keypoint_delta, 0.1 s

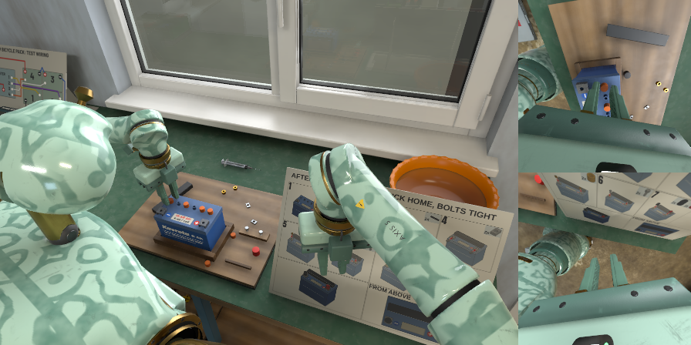R 85 544 368, 1 100 0, 100 -1 4, 21. L -277 640 660, 0 100 1, 68 -1 73, 19. Base. Camera 772, -5 66 75, 100 8 0

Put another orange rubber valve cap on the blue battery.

L504487492501499500495499506 B500500500
